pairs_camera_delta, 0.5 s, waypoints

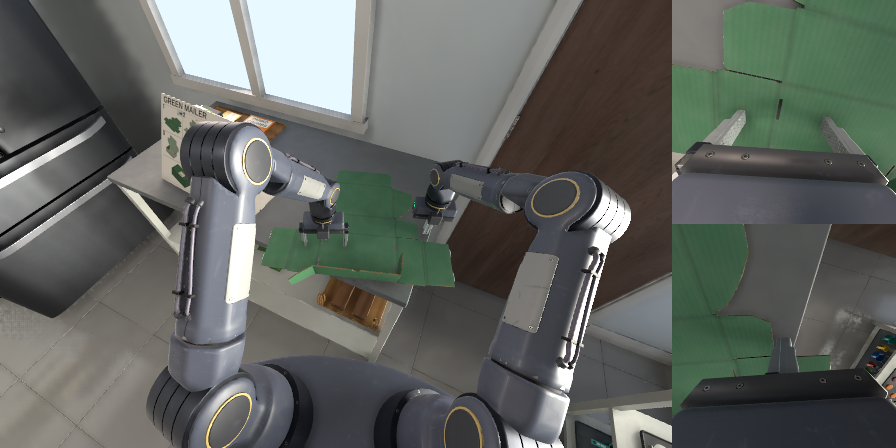R 279 17 852, 0 62 78, 99 10 -8, 0. L -34 54 834, 0 61 79, 100 1 -1, 110. Base. Head 8 52. Camera 705, 0 -62 -79

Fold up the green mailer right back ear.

R: position x=+3 y=-2 z=+5 rotation rx=+0.2 ry=+0.1 rz=-0.1 | L: position x=-1 y=+9 z=+4 rotation rx=-0.6 ry=+0.1 rz=+0.3 grip=+1 | base forward=+0 left=+0 turn_left=+0.0 | head pan=-0.1 tilt=-0.1
